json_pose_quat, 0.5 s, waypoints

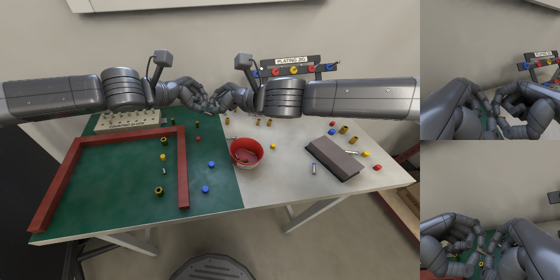R 541 63 102, 0 77 -64, 100 0 0, 0, tips 18 36 106, 20 53 107, 7 45 63, -10 43 56, -22 42 51. L 541 70 113, 10 -72 -69, -99 -7 -8, 2, tips 17 -33 107, 19 -58 108, 6 -43 74, -10 -40 66, -22 -39 60. Base. Camera 161 11 406, 64 9 -76, 12 -99 -2
{"right": {"position": [0.541, 0.063, 0.102], "rotation": [0.299, -0.641, -0.640, -0.299], "gripper": 0.000, "thumb": [0.018, 0.036, 0.106], "index": [0.020, 0.053, 0.107], "middle": [0.007, 0.045, 0.063], "ring": [-0.010, 0.043, 0.056], "little": [-0.022, 0.042, 0.051]}, "left": {"position": [0.541, 0.070, 0.113], "rotation": [0.245, 0.661, -0.637, 0.313], "gripper": 0.002, "thumb": [0.017, -0.033, 0.107], "index": [0.019, -0.058, 0.108], "middle": [0.006, -0.043, 0.074], "ring": [-0.010, -0.040, 0.066], "little": [-0.022, -0.039, 0.060]}, "base": [0.000, 0.000, 0.000]}

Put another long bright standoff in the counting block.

{"right": {"thumb": [0.018, 0.041, 0.104], "index": [0.021, 0.047, 0.103]}, "left": {"position": [0.541, 0.069, 0.112], "gripper": 0.000, "thumb": [0.018, -0.037, 0.105], "index": [0.020, -0.050, 0.106], "middle": [0.006, -0.043, 0.073], "ring": [-0.010, -0.041, 0.064], "little": [-0.022, -0.039, 0.058]}}
